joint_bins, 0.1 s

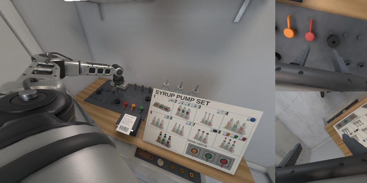R joints -18 131 40 103 -49 94 -145, 371 -284 432, 0 0 -100, 0 100 0, 110. L joints 73 83 -94 90 87 -67 29, 380 501 86, 4 1 -100, -36 93 0, 58. Torso joints 480. Base. Head 44 40. Camera 101 60 544, 55 54 -64, 70 -71 0

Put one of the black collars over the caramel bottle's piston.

128 128 128 128 128 128 128 255 125 129 127 123 130 130 122 134 128 128 128 128 128 128
